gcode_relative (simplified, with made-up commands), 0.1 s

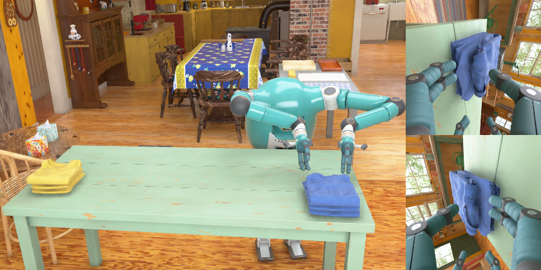R 590 -23 880, 90 -4 -44, -44 2 -90, 47, tips 0 -32 145, 12 32 146, -12 33 146. L 620 139 871, 83 -32 -46, 43 -16 89, 51, tips 0 33 145, 12 -35 146, -12 -34 146. Base. Camera 2243 -514 1661, -94 3 -35, 5 100 -4

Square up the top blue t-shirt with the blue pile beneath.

T1 G91 G1 X-0.4 Y0.9 Z-3.4 A-0.2 B-1.2 C0.0 S52.6
T2 G91 G1 X-0.3 Y-3.2 Z-4.2 A0.0 B-1.1 C-0.5 S53.3
T2 M100 (index) 0.0 1.4 -0.2
